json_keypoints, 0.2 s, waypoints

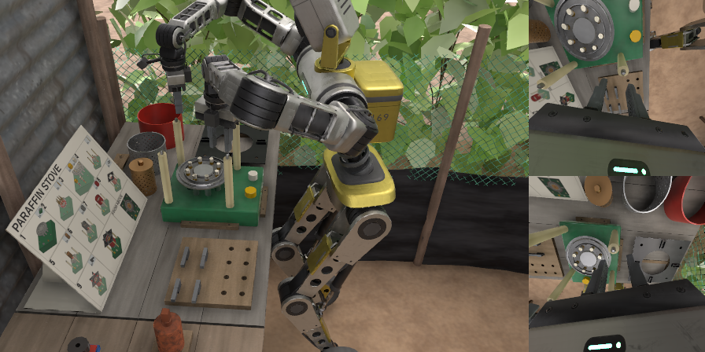R 452 -151 259, 0 0 -100, 11 -99 0, 34. L 341 69 260, 1 0 -100, -83 56 -1, 34. Base. Camera 363 1114 947, -10 -79 -60, -99 13 0
{"right": {"points": [452.5, -150.7, 378.6, 449.3, -124.1, 258.5, 455.1, -177.9, 258.6]}, "left": {"points": [340.5, 69.6, 379.7, 318.9, 84.6, 259.5, 363.7, 54.3, 259.8]}, "base": [0.0, 0.0, 0.000]}

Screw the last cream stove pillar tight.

{"right": {"points": [433.1, -160.1, 378.6, 418.8, -137.3, 258.5, 447.1, -183.5, 258.6]}, "left": {"points": [361.0, 78.7, 379.9, 334.9, 82.6, 259.7, 388.5, 75.2, 260.1]}}
